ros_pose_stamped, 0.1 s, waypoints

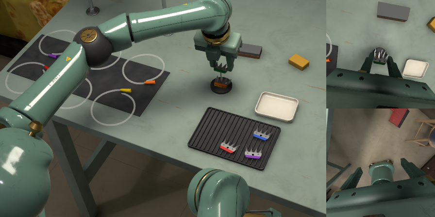R 535 -97 171, 0 0 -100, 0 -100 0, 110. L 721 470 78, 14 15 -98, 78 -63 1, 39. Camera 418 -507 1062, 9 66 -74, 97 -24 -10
right_pose: {position: {x: 0.5353, y: -0.0972, z: 0.1712}, orientation: {x: 1.000, y: 0.000, z: -0.001, w: 0.000}}
right_gripper: {position: 0.1100}
left_pose: {position: {x: 0.7206, y: 0.4699, z: 0.0784}, orientation: {x: -0.897, y: -0.430, z: -0.094, w: 0.038}}
left_gripper: {position: 0.0387}

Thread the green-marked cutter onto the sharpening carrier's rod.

right_pose: {position: {x: 0.5352, y: -0.0970, z: 0.1712}, orientation: {x: 1.000, y: 0.000, z: 0.000, w: 0.000}}
left_pose: {position: {x: 0.7211, y: 0.4699, z: 0.0414}, orientation: {x: -0.897, y: -0.431, z: -0.094, w: 0.039}}
left_gripper: {position: 0.0328}
